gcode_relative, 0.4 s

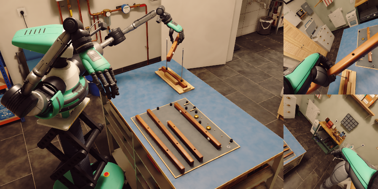R 431 -321 594, 0 0 -100, 88 -48 0, 96, tips 15 -12 123, 21 106 124, 4 106 125, -13 107 122, -28 104 102. L 515 552 373, 1 1 -100, -100 5 -1, 17, tips 15 -30 124, 21 -63 125, 4 -63 125, -12 -62 122, -28 -61 109. Base. Camera 797 -997 1096, -26 77 -58, 95 29 -5

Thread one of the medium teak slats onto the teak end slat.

T2 G91 G1 X-6.3 Y44.2 Z0.2 A0.0 B-0.2 C16.7 S2.2
